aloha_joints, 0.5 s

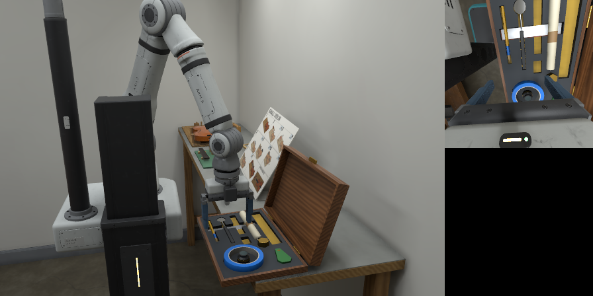R joints 135 17 137 0 26 -138, -187 -249 92, 0 0 -100, 4 -100 0, 110. Torso joints 551. Base. Camera -1103 -69 582, 94 -17 -29, -18 -98 -1
[2.353, 0.304, 2.386, 0.007, 0.450, -2.401, 1.00, 0.551, 0.000, 0.000, 0.000]

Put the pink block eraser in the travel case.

[2.357, 0.368, 2.426, 0.014, 0.349, -2.426, 1.00, 0.551, 0.000, 0.000, 0.001]
